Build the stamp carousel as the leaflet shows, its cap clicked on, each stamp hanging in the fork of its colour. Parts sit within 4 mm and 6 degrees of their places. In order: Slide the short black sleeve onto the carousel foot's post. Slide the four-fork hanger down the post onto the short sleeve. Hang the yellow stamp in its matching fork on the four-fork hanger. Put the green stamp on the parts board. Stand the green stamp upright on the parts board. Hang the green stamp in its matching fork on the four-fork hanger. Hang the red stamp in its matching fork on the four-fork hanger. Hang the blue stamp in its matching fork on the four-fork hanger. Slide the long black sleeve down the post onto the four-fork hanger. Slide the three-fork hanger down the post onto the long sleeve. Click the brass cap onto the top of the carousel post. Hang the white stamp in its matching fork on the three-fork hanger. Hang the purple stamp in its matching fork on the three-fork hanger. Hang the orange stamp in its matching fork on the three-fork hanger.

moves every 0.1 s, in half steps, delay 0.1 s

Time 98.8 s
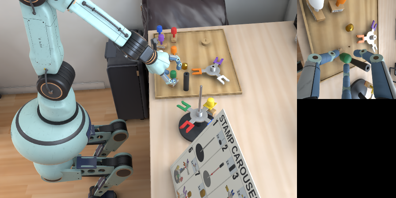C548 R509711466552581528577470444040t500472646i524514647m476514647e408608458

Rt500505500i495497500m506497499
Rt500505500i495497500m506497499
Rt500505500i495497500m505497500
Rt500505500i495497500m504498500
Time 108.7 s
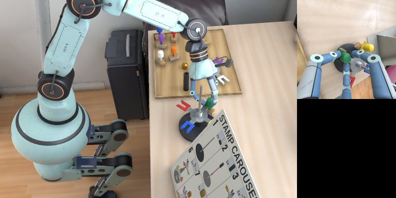C548 R539705424523585453438475425033t500475646i522512647m479512646e444619456

hold
Rt500499500
hold
hold
R498486504t500497500i502501500m497501500
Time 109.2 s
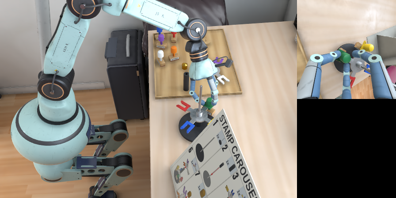C548 R539705424523585453438475425034t500475646i522512647m479513646e444619456

R496472508t500497500i503502500m496502500
R494468515500494500500t500497500
R492472522499488498500
R482476542499478498500
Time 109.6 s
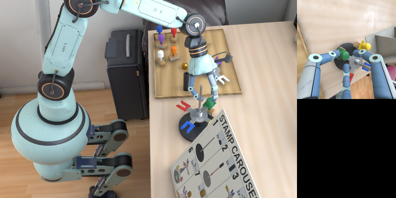C548 R538701426524585453440475424040t500472646i524514647m475514646e442618457

R477476561499470498500
R474476571502464499500
R474478568502464499500
R475480562502464499500
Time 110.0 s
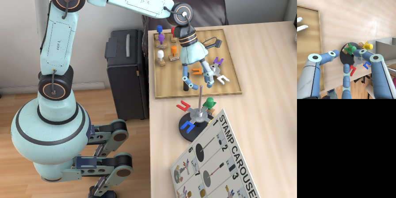C548 R533695439535584460459475412042t500471646i525514647m475514646e428612458

R477482558500464497500
R479486554500462497500
R481488550500462500500
R482490549500462500500
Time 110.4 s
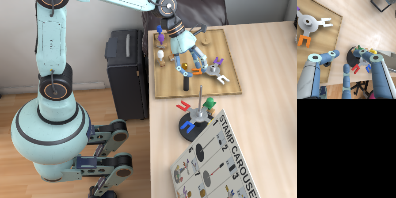C548 R529691451545584469481475405042t500471646i525514647m475515646e420610457

R484492548502464499500
R483496546502464499500
R484498548502464499500
R485500549500462497500
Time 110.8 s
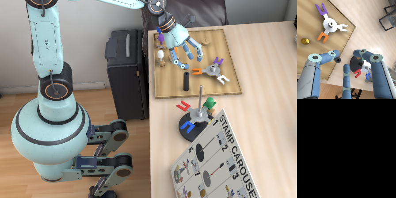C548 R525690463553583484511475404042t500471646i525514647m475515646e411608455

R485500549500462497500
R483502553502464499500
R484506558502464499500
R485508559502462499500
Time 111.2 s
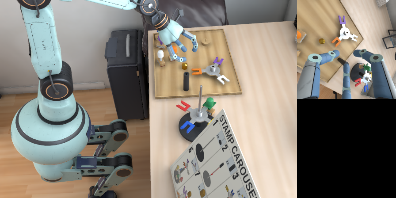C548 R522690473557582498533474409042t500471646i525514647m475515646e408607454

R483510563500462500500
R483510566500462500500
R484512571502462499500
R485514572500462497500
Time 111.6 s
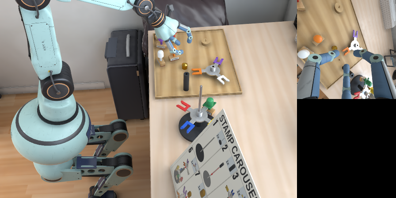C548 R518692489556582515560473424042t500471646i525514647m475515646e408608453

R484514573500464497500
R484516578502464499500
R486516579502462499500
R487518581502462499500
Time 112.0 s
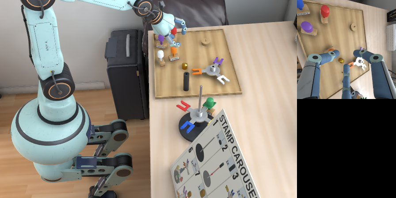C548 R515695504552581528575472440042t500471646i525514647m475515646e411608453

R487518581502462499500
R488520580502462499500
R490520576502462499500
R495522569500464497500
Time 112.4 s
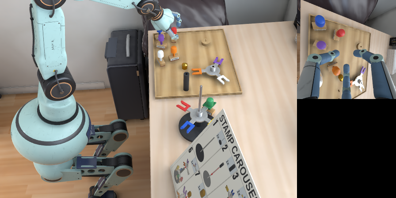C548 R512699521543580541588471463042t500471646i525514647m475515646e419609456

R498520560500468497500
R499516544502476499500
R499510531502484499500
R499504516
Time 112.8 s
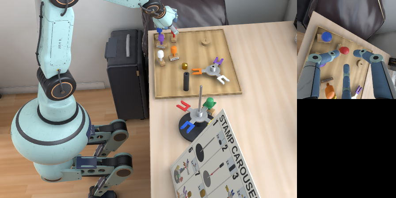C548 R511703535533580550594470486042t500471646i525514647m475515646e427612462

R501502504500498500500
R500500500
hold
hold
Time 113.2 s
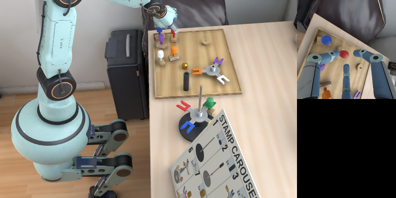C548 R511704536532580551594470488042t500471646i525514647m475515646e428612462

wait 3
R507514502
R513528507501500502500
R513534510
R507530509
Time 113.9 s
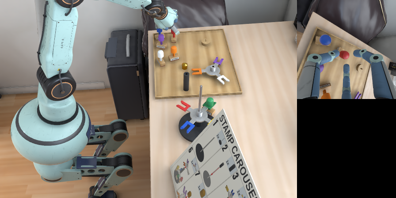C548 R513708537532580551595470487042t500471646i525514647m475515646e431614464

R501518504
R501508502
hold
Rt500505500i495497500m504498500
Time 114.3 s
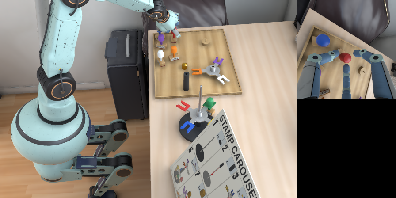C548 R514711538532580551595470487042t500471646i525514647m475515646e433615465

hold
Rt500505500
Rt500505500i495497500m504498500
Rt500505500i495497500m504498500
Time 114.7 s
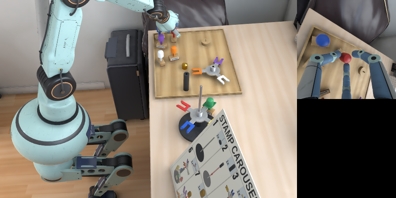C548 R514711538532580551595470487032t500476646i520512647m478513646e433615465

Rt500505500i495497500
Rt500499500i499500499m504498500
Rt500499500i500500499m504498500
Rt500502500i498498499m500499500
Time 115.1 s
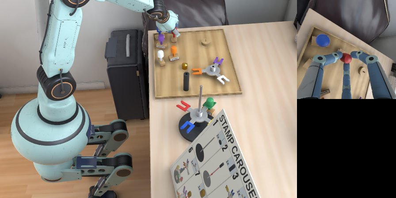C548 R514711538532580551595470487026t500479647i518510647m482511647e433615465

Rt500506498i493496498m503498498
Rt500509497i490494496m506496497
hold
Rm507496497
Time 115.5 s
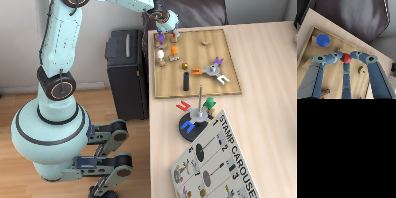C548 R514711538532580551595470487023t500480647i516510647m482510646e433615465

Ri492494496
hold
Rt500507497i491493496
hold
R500498500m508495496
R502486496t500508496i491493495
R503472488500502500500
R507458467500504500500
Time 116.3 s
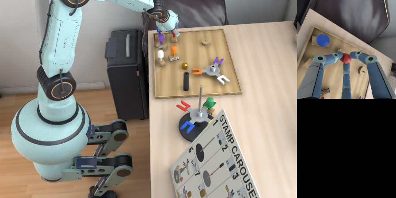C548 R514709538532580551595470487022t500481646i516509647m483510646e431614464

R514446446498506501500m509495496
R518440428498506501500
R515440418500506500500t500509496i491493495m510494495
R513444412500506500500
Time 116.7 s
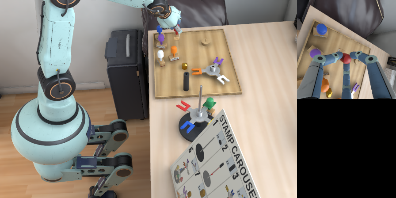C548 R517697525534580550594471484022t500481646i516509646m483510646e423611459

R512448407498506501500
R511454406498508501500
R507460404500508500500
R504464401499508498500
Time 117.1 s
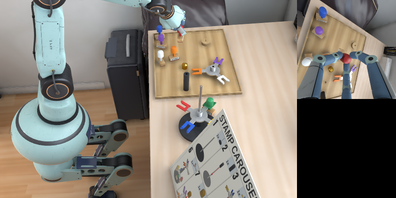C548 R519688507535580548594471480022t500481646i516509646m483510646e417609456

R503470399497508500500
R503476399498508501500
R500482396498510501500
R495490395498512501500
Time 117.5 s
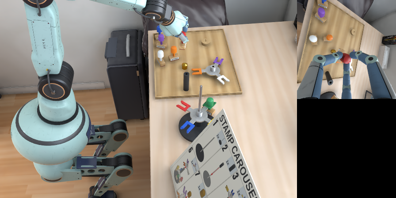C548 R519680483539580546592471474022t500481646i516509646m483510646e411608458

R491500393498512501500
R489510395498514501500
R486522397498516501500i491494496m509493495
R481538406498520501500
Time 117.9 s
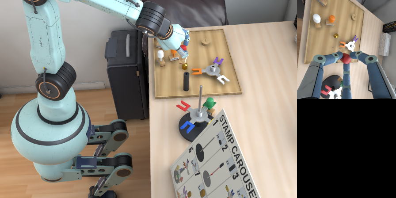C548 R517680460542581541589471465022t500481646i516509646m483510646e411608460

R477554414498524501500
R472570431497528502500
R468578442497532502500
R470566445497528502500
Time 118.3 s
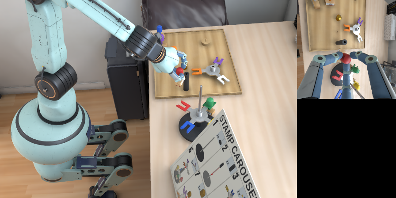C548 R512693442549581533581472449022t500481646i516509646m483510646e412608461

R475550441497522502500
R485532448498516501500
R492518463498510501500t500508497i493495497m508494496
R498508481t500507497i494496497m507494496
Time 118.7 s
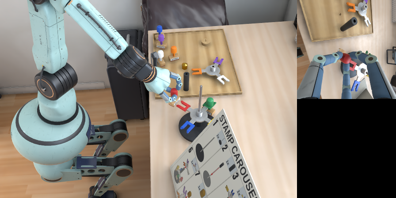C548 R508702432552582525574472439022t500481646i516509646m483510646e414609461

Rt500507498m506495497
hold
hold
hold
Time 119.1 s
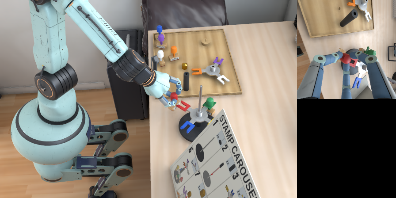C548 R507703429552582524573472437023t500480647i516509646m482510646e415609461

hold
hold
R507500492501502502500
R515500483504502505500
R524500479504500505500t500507497i495496498
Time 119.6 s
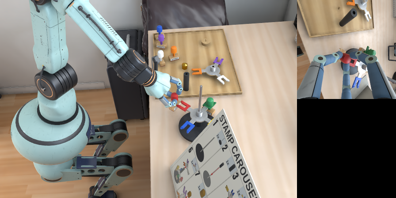C548 R509703428551583524573474437023t500480647i516509646m482510646e417609459

R526502478502500503500
R526502478
R526502478
R519504483
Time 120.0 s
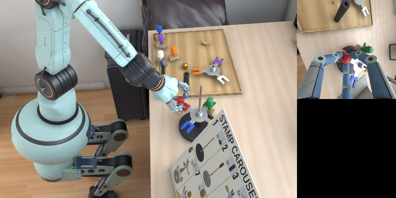C548 R514704423549583525573476436023t500480647i516509647m482510646e422610456

R511506491
R505506496
hold
hold
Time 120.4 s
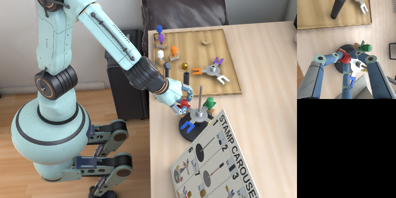C548 R516705422549583525573476436023t500480647i516509647m482510646e425611453

hold
Rt500504499i497498499m503497499
Rt500501500i499500500m501500500
Rt500498500i502501500m498501500
Rt500496500i504502500m496502500
Rt500495499i504502499
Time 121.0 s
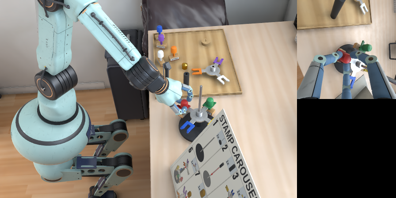C548 R516705422550583525573476436026t500479647i517510647m481511647e425611454

Ri505503500
Ri503502500m499501500
hold
hold
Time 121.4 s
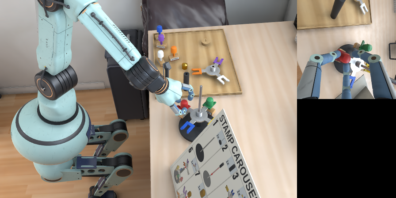C548 R516705422550583525573476436035t500474646i522513647m478512647e425611454

hold
R496484498t500498500i502501500m498502500
R492468499501498502500t500497500i503502500m497502500
R491458507501494502500
R493454523501490502500
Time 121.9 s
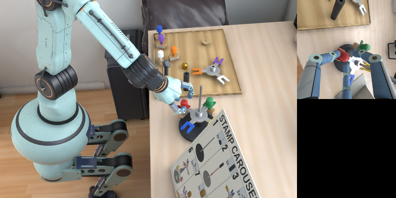C548 R515700422549583526574476437039t500472646i524514647m476514647e423610455

R494446551500486500500
R493444576500480500500
R494454593500476503500
R497466604500474503500
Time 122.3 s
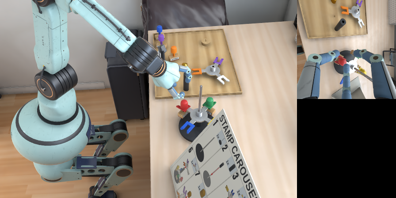C548 R513689434545584531581476446041t500471646i525515647m475514647e415609460

R498484608501472502500
R496498609503470500500
R496510609502468499500
R494516610502468499500
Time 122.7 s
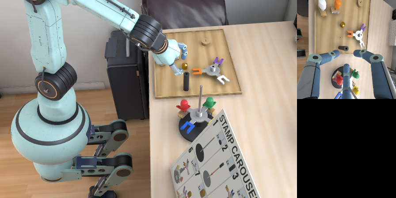C548 R512686458537584539591477464042t500471646i525515647m475514647e411608460

R492518610502470499500
R489520610503472498500
R488518608503474498500
R485516608503474498500
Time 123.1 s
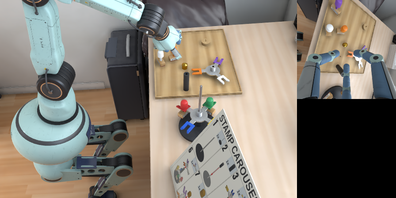C548 R510690482529584547596476485042t500471646i525515647m475514647e411608457

R483514609503474498500
R482512607503476498500
R480514609505476496500
R476518610505478496500
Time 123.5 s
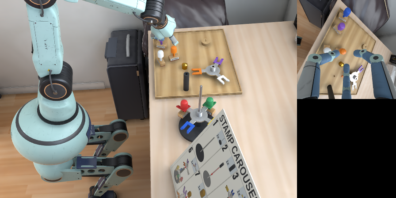C548 R506692506521582552597474502042t500471646i525515647m475514647e415609456

R475522605505480496500
R472528605505480496500
R472536595503482498500
R474540584503486498500
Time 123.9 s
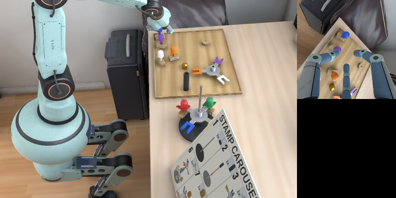C548 R500697528515581557594471516042t500471646i525515647m475514647e422610458

R478534563503490498500
R483524541
R492512519502498499500
hold
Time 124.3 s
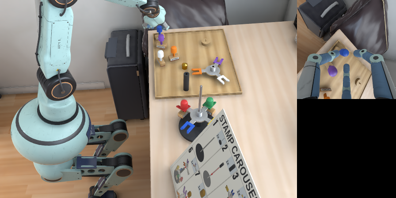C548 R496704541512580559593470522042t500471646i525515647m475514647e426611461

hold
hold
hold
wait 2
R504508502
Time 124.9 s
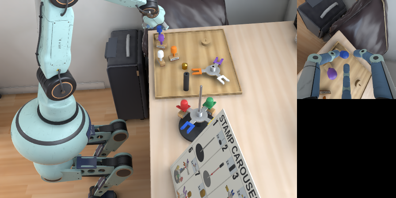C548 R496704541512580559593470522042t500471646i525515647m475514647e426611461

R506516505
R509524508498500501500
R509530511
R505526509
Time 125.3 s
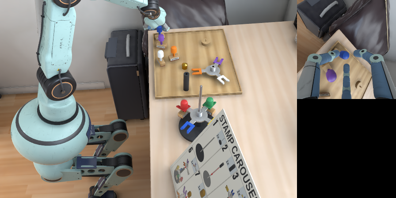C548 R497707542512580559593470522042t500471646i525515647m475514647e428612462

R501520507
R500510503
hold
hold
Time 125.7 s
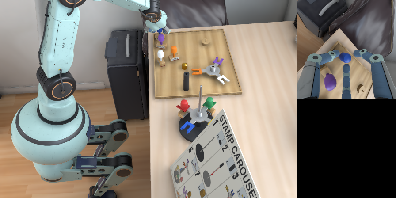C548 R498711543512580559593470522042t500471646i525515647m475514647e431614464

Rt500505500i495497500m504497500
hold
Rt500505500i495497500m504498500
Rt500505500i495497500m505498500
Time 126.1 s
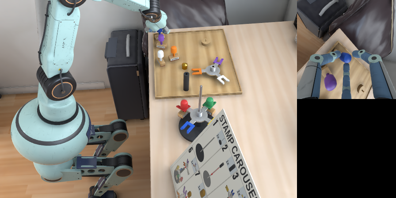C548 R498711543512580559593470522032t500476646i521512647m479512647e431614464

Rt500504500i495497500m505498500
Rt500505500i495497500m504497500
Rt500502500i497498499m505497500
Rt500502499i496497498m503498499
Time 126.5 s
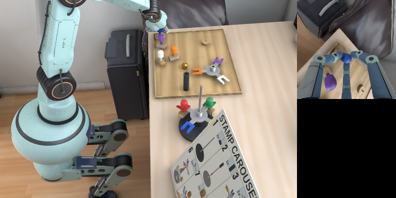C548 R498711543512580559593470522025t500480647i517510648m482510647e431614464

Rt500505497i492495495m507496496
Rt500508496i489494494m509494494
Rt500506498i491495496m507496496
Ri492496497
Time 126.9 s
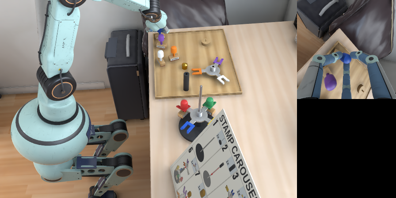C548 R498711543512580559593470522023t500480646i516509646m483510646e431614464

hold
hold
R500486500
R500466500
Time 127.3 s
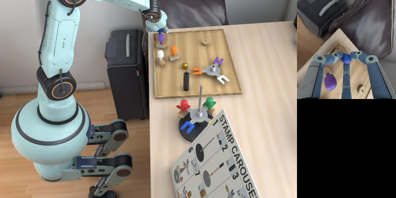C548 R498710543512580559593470522023t500480647i516510647m483510646e430613464

R498440491500502500500
R498420478498504501500
R497416457498508501500
R498424436498510501500
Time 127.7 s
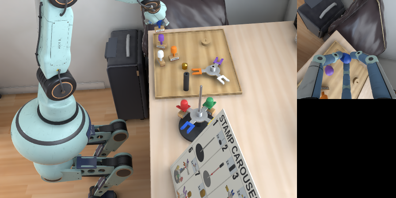C548 R497695538514581558594471519023t500480647i516510647m483510646e422610458

R504442416497510502500
R509462404497512502500t500508497i492494496m509495496
R513480399498514504500t500509496i491493495m510494495
R516492394497514502500i490493495
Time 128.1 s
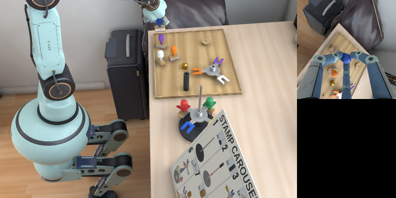C548 R498686521517581556595472512022t500480647i516509647m483510646e413608454

R520504396497514502500m510494495
R524512393495514504500
R522518394495516504500
R520520396497516502500
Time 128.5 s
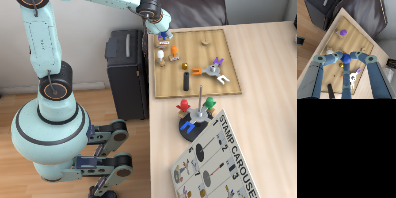C548 R503687495521583552597475501022t500480646i516509646m483510646e408608456

R516522394497518502500
R512526395497518502500
R505528395497520502500
R496528394497522502500
